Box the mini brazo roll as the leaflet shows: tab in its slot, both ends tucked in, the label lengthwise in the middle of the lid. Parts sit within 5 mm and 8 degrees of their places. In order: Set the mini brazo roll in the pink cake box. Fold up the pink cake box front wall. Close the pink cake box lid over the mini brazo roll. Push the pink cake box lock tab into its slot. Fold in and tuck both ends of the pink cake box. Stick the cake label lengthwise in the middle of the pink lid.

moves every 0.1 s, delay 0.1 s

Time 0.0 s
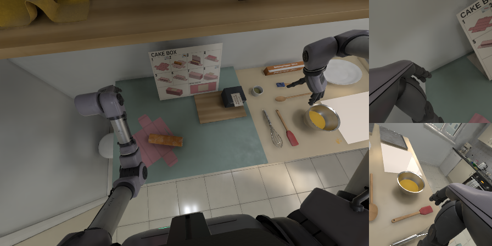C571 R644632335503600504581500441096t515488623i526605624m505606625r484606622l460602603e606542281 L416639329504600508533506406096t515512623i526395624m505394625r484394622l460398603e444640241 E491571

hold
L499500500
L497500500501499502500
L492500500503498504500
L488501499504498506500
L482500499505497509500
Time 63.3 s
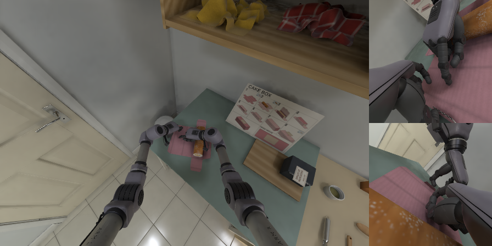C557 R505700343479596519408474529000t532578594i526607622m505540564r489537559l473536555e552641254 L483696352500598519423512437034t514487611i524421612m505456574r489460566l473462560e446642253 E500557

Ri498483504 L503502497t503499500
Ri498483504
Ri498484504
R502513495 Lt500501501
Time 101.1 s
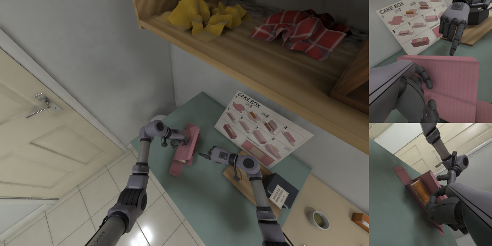C557 R537678306475586543408464518000t532578594i526610621m505540564r489537559l473536555e582652206 L493678320507597476410496457011t516472609i523435610m505456574r489460566l473462560e450641247 E500557

hold
hold
Li500500501
L498499501500500498500
L495497502501500494500
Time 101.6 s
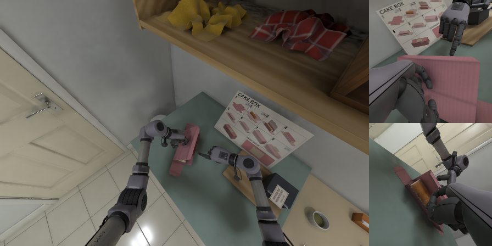C557 R537678306475586543408464518000t532578594i526610621m505540564r489537559l473536555e582652206 L493678320508597476410496457011t515472609i522436609m505456574r489460566l473462560e450641247 E500557

L491493503503499490500
L488491503505498486500
R499500500499500499500 L486489504506498483500i500499500
R499500501498501499500 L486490504505498482500
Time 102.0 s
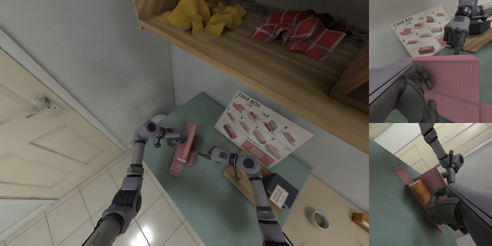C557 R537678306475587543408464518000t532578594i526610622m505540564r489537559l473536555e582652206 L490674321524595482411514456011t515472609i522436610m505456574r489460566l473462560e444643246 E500557

R497499504496503498500 L488491504505496482500i500498500
R496499506494504497500 L491493502505493483500
R495498506492505497500 L493495500505492484500t500501499
R494498506491505497500 L494496500505491484500i500499500
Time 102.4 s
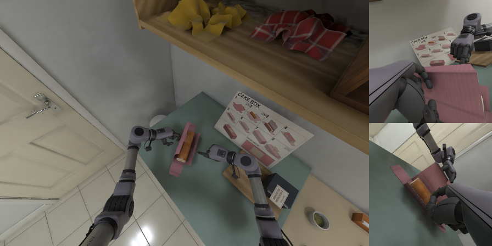C557 R536678307480590538408469524000t532578594i526610622m505540564r489537559l473536555e580652209 L486670323549587492422540452011t515472609i523434610m505456574r489460566l473462560e437645241 E500557

R493497508491505497500 L494496501505491483500t500501500i500498501
R494497508491506496500 L494496501505491484500i500499500
R494497507491506496500 L494496501504491484500t500501500i500499500
R493497507491505497500 L495496501504491484500i500500499
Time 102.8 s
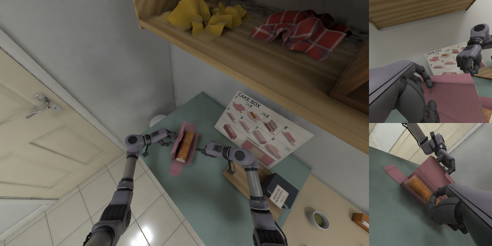C557 R533677310487596526409478536000t532578594i526610622m505540564r489537559l473536555e576652215 L484667324569572506441560446013t515473608i523433610m505456574r489460566l473462560e435648234 E500557

R493497508490505497500 L495496501505491484500t500501500
R493497508490505497500 L495496501505491485500
R493496508491505496500 L495496501505491484500
R494497508492505496500 L496496501505492485500i500499501
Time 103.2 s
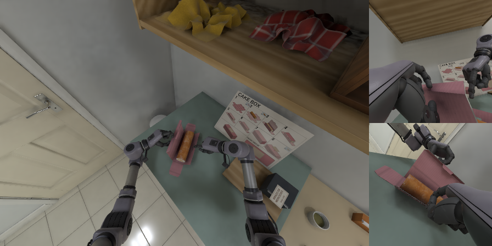C557 R530676313493599512412488546000t532578594i526610622m505540564r489537559l473536555e571651223 L482664325582553521465576445014t515474608i523433609m505456574r489460566l473462560e436651228 E500557

R495497507493505497500 L497497501503493488500
R496498505495503498500 L498498501502495491500
R498499502497501499500 L499499500502497495500
hold
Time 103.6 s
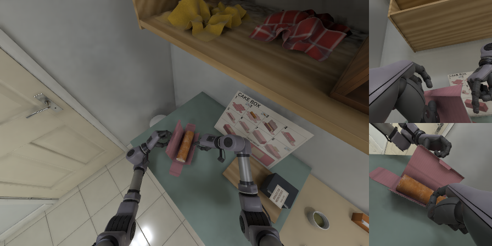C557 R528675315498600503414497551000t532578594i526610622m505540564r489537559l473536555e567650229 L480663326588537531484583446015t515474608i523432610m505456574r489460566l473462560e440652224 E500557

hold
hold
R498505501
R497510502
R496516503
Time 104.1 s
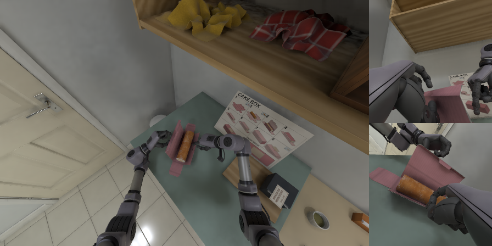C557 R528676315498600503414497551000t532578594i526610622m505540564r489537559l473536555e566650230 L480662326588536531484583447015t515474608i523432610m505456574r489460566l473462560e440652224 E500557

R496518504
R496518503
R497514501
R498511500
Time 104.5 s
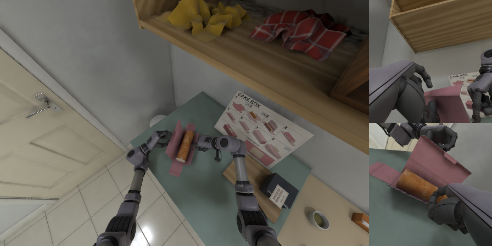C557 R526683317498600503414497551000t532578594i526610622m505540564r489537559l473536555e564650230 L480662326588537531484583447015t515474608i523432610m505456574r489460566l473462560e440652224 E500557

R498509501
R496507502
R495503502
R495501502
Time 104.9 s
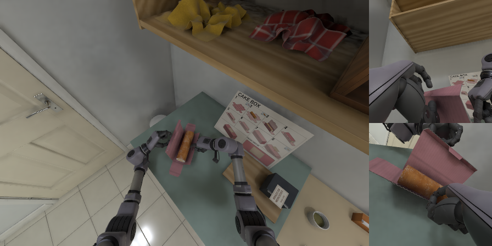C557 R525687317498600503414497551000t532578594i526610622m505540564r489537559l473536555e562651229 L480662326588537531484583447015t515474608i523432610m505456574r489460566l473462560e440652224 E500557

R494501502
R494501501i500502499
R496501501
R497501501
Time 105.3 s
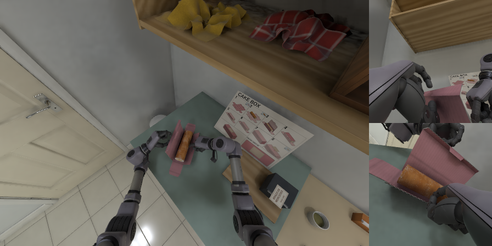C557 R523687318498600503414497551000t532578594i526609622m505540564r489537559l473536555e560651230 L480662326588537531484583447015t515474608i523432610m505456574r489460566l473462560e440652224 E500557

R497500501i500503499
hold
Ri500503498
hold
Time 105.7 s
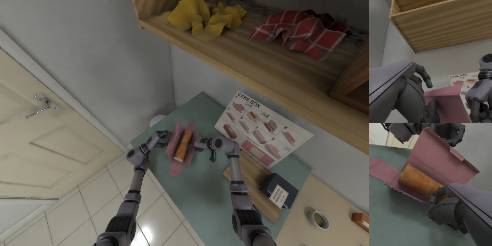C557 R521688318498600503414497551000t532578594i526610622m505540564r489537559l473536555e559651230 L480662326588537531484583447015t515474608i523432610m505456574r489460566l473462560e440652224 E500557

hold
R503495500i500501500
R507488498501500500500i500502500
R512480495505497503500i500500501 L503499499499503503500
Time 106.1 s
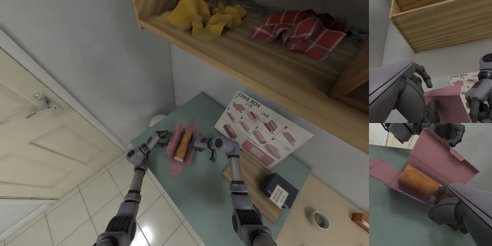C557 R522687318498600503414497551000t532578594i527611620m505540564r489537559l473536555e560650230 L480662326588537531484583447015t515474608i523432610m505456574r489460566l473462560e440652224 E500557

R515476492509494506500i500499501 L506499498498506506500i500501500
R516483489512493506500i500498501 L508498498498509509500
R515494487514492505500 L511497497497511512500
R515501484515491505500 L511496497497512514500t500499500i500501500
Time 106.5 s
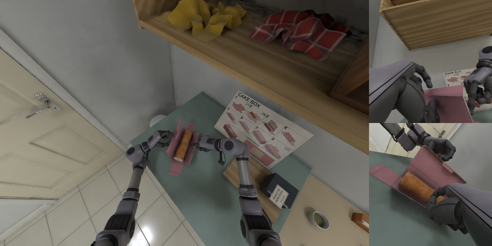C557 R528678316491598515411485544000t532578594i527611621m505540564r489537559l473536555e568651225 L483662325587544523473580447014t515474608i523433610m505456574r489460566l473462560e439652226 E500557

R516502482515491505500 L512496497497512514500
R515502483515492505500 L512497497497512513500t501498500i500503499
R513502485513492505500 L512498497497511513500t500499500i500501500
R510502488510494503500 L513499496498508512500
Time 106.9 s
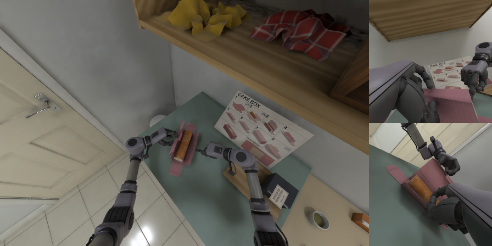C557 R534678309481592535408470527000t532578594i526610622m505540564r489537559l473536555e578652212 L488662323578562506448570450013t515473608i523435610m505456574r489460566l473462560e437649233 E500557

R507501493507497502500 L514501496498506510500i500499500
R503501496 L513503496498505510500
L510504497499505509500t501500500
L505506499499504508500
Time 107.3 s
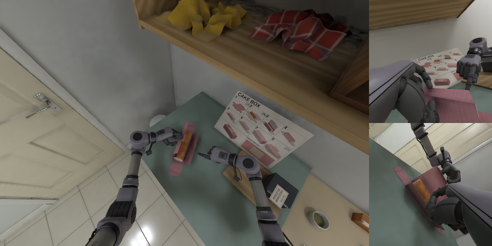C557 R537678306475587543408465518000t532578594i526610622m505540564r489537559l473536555e582652206 L493663321566575496432558454012t515473608i523435610m505456574r489460566l473462560e440648237 E500557

L502507500499503507500
L500506500499502508500
L500506500498502508500
L500504500499502505500
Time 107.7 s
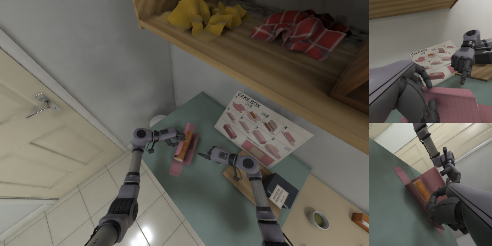C557 R537678306475587543408465518000t532578594i526610622m505540564r489537559l473536555e582652206 L494665320557582492424549457013t516473608i523433609m505456574r489460566l473462560e441646239 E500557

hold
hold
Li500502501
hold
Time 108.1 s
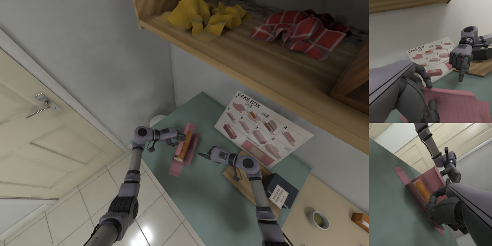C557 R537678306475587543408465518000t532578594i526610622m505540564r489537559l473536555e582652206 L494666321553584490421545458013t516473608i523433609m505456574r489460566l473462560e441646241 E500557

R499500499
hold
hold
R500500500 Li500502500
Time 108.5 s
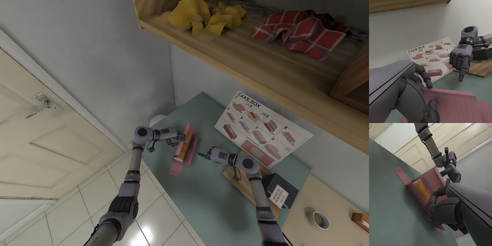C557 R536678306475587543408465518000t532578594i526610622m505540564r489537559l473536555e581652206 L494666321553584490421545458013t516473608i523434610m505456574r489460566l473462560e441646241 E500557

R500500500500499500500
L500503499i500503500
L500504499
L499505499
L498505500
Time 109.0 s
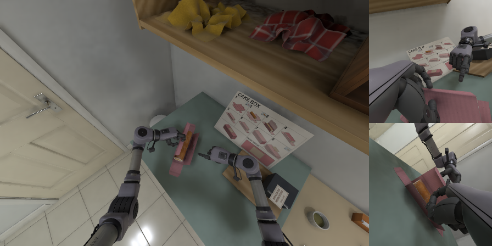C557 R536678306475587543408465517000t532578594i526610622m505540564r489537559l473536555e581652206 L494666320553584490421545458013t516473608i523434610m505456574r489460566l473462560e441646240 E500557

L498506500
L498506500
Lt499500500
L499504499
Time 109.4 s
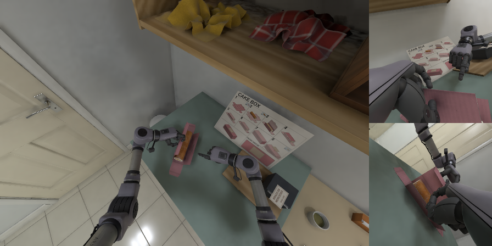C557 R536678306475587543408465517000t532578594i526610622m505540564r489537559l473536555e581652206 L493667321553584490421545458013t516473608i523434610m505456574r489460566l473462560e441646241 E500557

hold
Li500503499
hold
hold
L499500499500499498500
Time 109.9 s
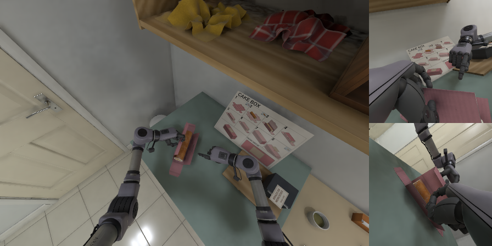C557 R536678306475587543408465517000t532578594i526610622m505540564r489537559l473536555e581652206 L493667321553584490421545458013t515473608i523434610m505456574r489460566l473462560e441646241 E500557

L499497500500498496500t501500501
L499495500500498495500
L499493500501497493500i500504498
L499493500502495490500
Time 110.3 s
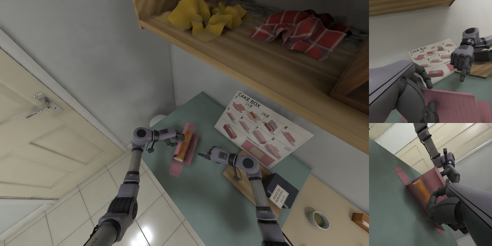C557 R536678306475587543408465517000t532578594i526610622m505540564r489537559l473536555e581652206 L493666321557582491424549457014t514475609i523434610m505456574r489460566l473462560e440646240 E500557

L500496499502494488500t501498500i500502499
L500499499502493487500i500499500
L500501500502493487500t501499499i500497501
L500502500502493488500
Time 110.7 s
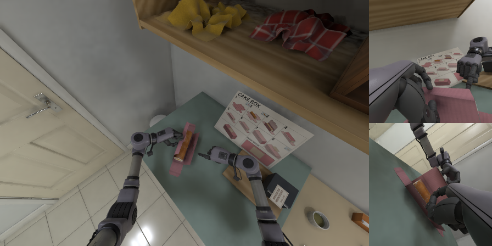C557 R536678306475587543408465517000t532578594i526610622m505540564r489537559l473536555e582652206 L493663321570571499437562453011t516473609i522437609m505456574r489460566l473462560e440648235 E500557

L500502499501495491500
L501501499500497495500
hold
Lt499500500
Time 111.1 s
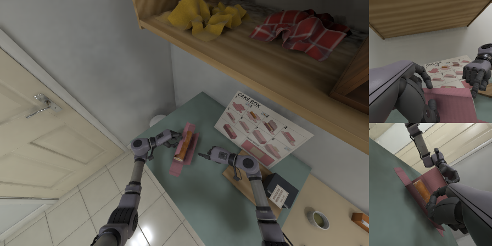C557 R536678306475587543408465517000t532578594i526610622m505540564r489537559l473536555e582652206 L494663321579561506450570449011t516472608i523435609m505456574r489460566l473462560e442650231 E500557

L500500501
Lt499500500
hold
L499502500500501501500t500501501
L499503500500501502500
L499502500500503505500
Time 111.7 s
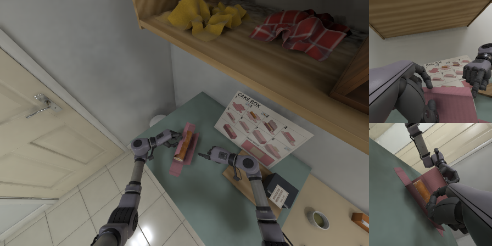C557 R536678306475587543408465517000t532578594i526610622m505540564r489537559l473536555e581652206 L493664321579562505449570450012t515473608i523435609m505456574r489460566l473462560e442650231 E500557

L500502500499506508500
L500501501498507511500
L500501501498507513500
L500502500498507514500
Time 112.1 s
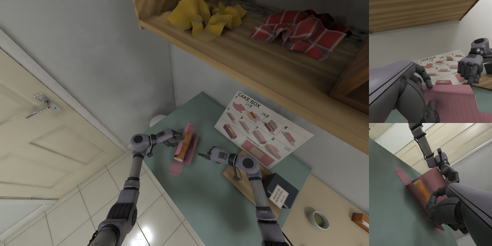C557 R536678306475587543408465517000t532578594i526610622m505540564r489537559l473536555e581652206 L493665321570571498436561453013t515473609i523433609m505456574r489460566l473462560e440648235 E500557

L500503500497506515500
L500503500497505514500
L500504500498503512500i500503501
L499505500499502507500
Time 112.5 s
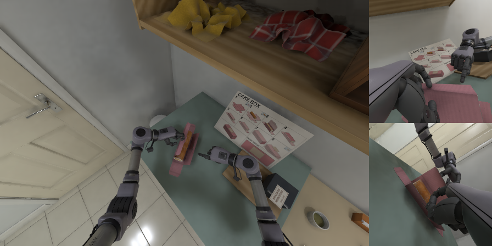C557 R536678306475587543408465517000t532578594i526610622m505540564r489537559l473536555e581652206 L493665321554584490422546458014t515473609i523432609m505456574r489460566l473462560e440646240 E500557

Li499504501
L499506499499500501500
hold
Li499504501
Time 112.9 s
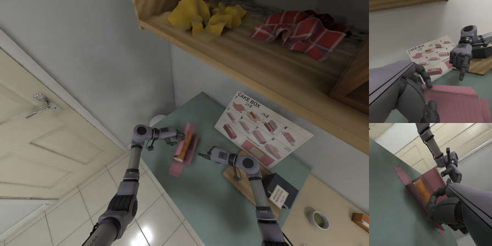C557 R536678306475587543408465517000t532578594i526610622m505540564r489537559l473536555e581652206 L492665321551586490420543459014t515473609i523433609m505456574r489460566l473462560e440645242 E500557

hold
Li499505501
hold
hold
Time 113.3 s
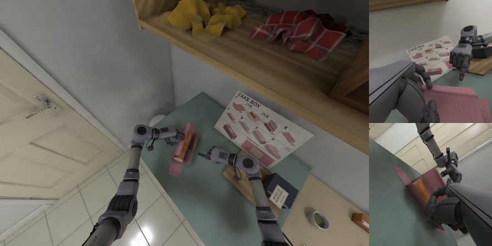C557 R536678306475587543408465517000t532578594i526610622m505540564r489537559l473536555e581652206 L492665321551586490420543459013t515473609i523433610m505456574r489460566l473462560e440645242 E500557

hold
hold
hold
L500507499499500502500
L500508498498501504500
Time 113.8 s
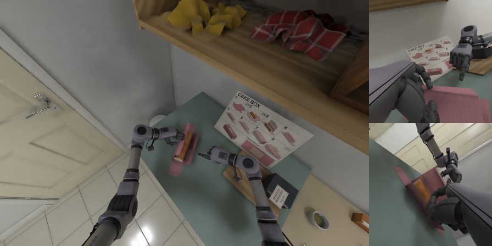C557 R536678306475587543408465517000t532578594i526610622m505540564r489537559l473536555e581652206 L492665321551586490420543459013t515473609i523434610m505456574r489460566l473462560e440645242 E500557

L500508498498501505500
L499508499499501505500i499505500
L499507499499501504500
L499505498499501504500
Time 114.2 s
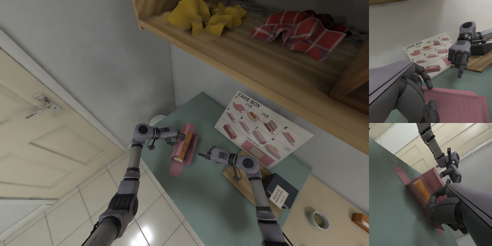C557 R536678306475587543408465517000t532578594i526610622m505540564r489537559l473536555e581652206 L492666321546588488417537459013t515473609i523435610m505456574r489460566l473462560e441644243 E500557

hold
Li500501500
L500503499
Li500500499
hold
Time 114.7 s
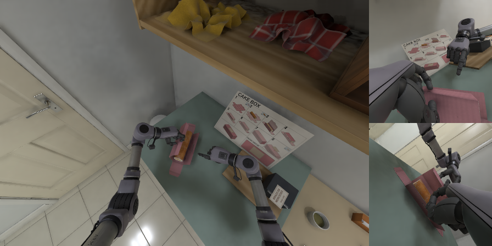C557 R536678306475587543408465517000t532578594i526610622m505540564r489537559l473536555e581652206 L492667321542590487415534460011t515473609i522437610m505456574r489460566l473462560e441644244 E500557

Li500499500
L502505498499500504500
L504508498498501508500i500499501
L505510499497502512500i500499501
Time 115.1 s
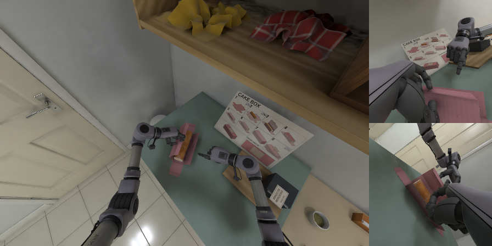C557 R536678306475587543408465517000t532578594i526610622m505540564r489537559l473536555e582652206 L492668321540591486414532460012t515473609i523435609m505456574r489460566l473462560e442644244 E500557

L505512499497503515500
L504513499496502516500
L503513499496501516500
L502513499495501516500
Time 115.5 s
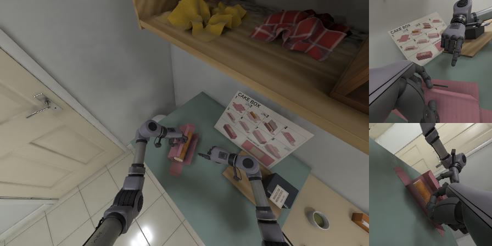C557 R536678306475587543408465517000t532578594i526610622m505540564r489537559l473536555e581652206 L493673320520596481408511461013t515473609i523434609m505456574r489460566l473462560e447642247 E500557

L502512499495500515500t500500499
L502510500497500512500t500499499
L501507500498500508500
L500504500
